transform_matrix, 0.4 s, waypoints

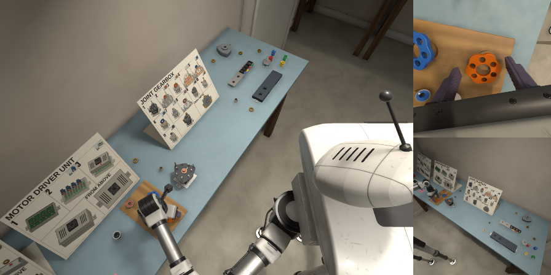R 678 -72 883, -16 -16 -98, -97 21 12, 76. Base. Camera 513 232 1968, 1 -53 -85, -100 0 -1
matrix: -0.181 -0.971 -0.157 0.678 -0.966 0.205 -0.156 -0.072 0.184 0.124 -0.975 0.883; gripper: 0.076
base: 0.000 0.000 0.000

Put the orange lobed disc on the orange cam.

matrix: -0.189 -0.969 -0.158 0.677 -0.964 0.214 -0.156 -0.073 0.185 0.123 -0.975 0.877; gripper: 0.058
